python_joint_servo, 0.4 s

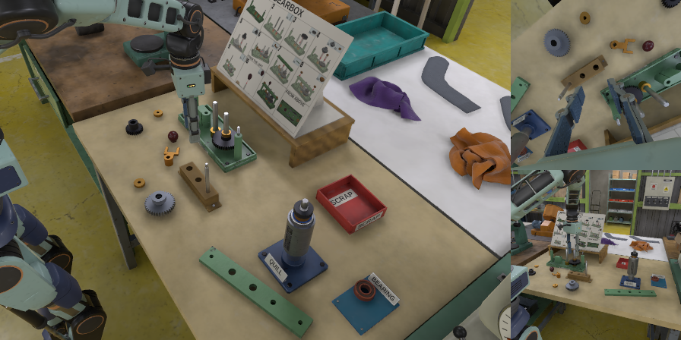R joints -112 -52 -112 108 -57 62 46, 473 -157 180, 1 0 -100, 38 93 0, 49. Torso joints 441. Base. Camera 65 -837 826, 48 52 -71, 76 -64 5
arm.servo_j([-1.954, -0.909, -1.950, 1.888, -0.987, 1.077, 0.809])
arm.gripper.move(0.049)
torso.move(0.441)
base.move(0.000, 0.000, 0.000)

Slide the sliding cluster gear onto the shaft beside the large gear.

arm.servo_j([-1.739, -0.869, -1.975, 2.146, -1.078, 0.927, 0.797])
